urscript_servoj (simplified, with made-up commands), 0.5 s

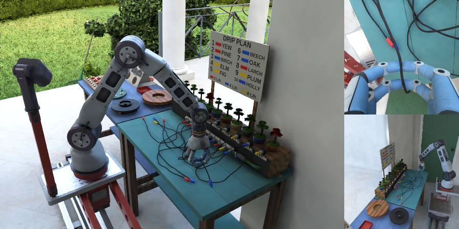R joints 126 26 113 -6 39 -15, -25 -400 120, -7 2 -100, -27 -96 0, 0, tips 19 -8 130, 18 7 131, -18 5 131, -18 -5 131. Torso joints 408. Base. Camera -831 299 915, 73 -50 -46, -56 -83 0
servoj([2.1929, 0.4576, 1.9781, -0.1070, 0.6804, -0.2625])
rq_move(255)
set_thumb([0.019, -0.008, 0.130])
set_index([0.018, 0.007, 0.131])
set_middle([-0.018, 0.005, 0.131])
set_ring([-0.018, -0.005, 0.131])
set_torso([0.408])
set_base([0.000, 0.000, 0.0000])

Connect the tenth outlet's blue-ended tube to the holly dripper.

servoj([2.2146, 0.5991, 1.9763, -0.0493, 0.5547, -0.2693])
rq_move(254)
set_thumb([0.019, 0.005, 0.123])
set_index([0.018, -0.011, 0.120])
set_middle([-0.018, -0.012, 0.119])
set_ring([-0.018, 0.012, 0.119])
set_base([0.000, 0.000, -0.0001])
